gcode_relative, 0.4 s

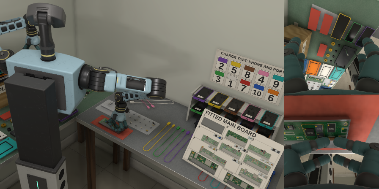R 270 -261 865, -19 7 -98, -35 -94 0, 5, tips 19 -10 109, 19 11 109, -19 10 109, -19 -10 109. L 418 320 1177, 0 0 -100, 0 -100 0, 112, tips 19 66 131, 19 -66 131, -19 -66 131, -19 66 131. Base. Camera -1015 -670 1982, 83 18 -53, 25 -96 7

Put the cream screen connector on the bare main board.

T1 G91 G1 X8.9 Y-13.3 Z12.6 A0.3 B0.7 C0.0 S11.7
T1 M100 (thumb) 0.0 -3.9 0.1
T1 M100 (index) 0.0 2.6 0.1
T1 M100 (middle) 0.0 4.5 0.1
T1 M100 (ring) 0.0 -4.5 0.1
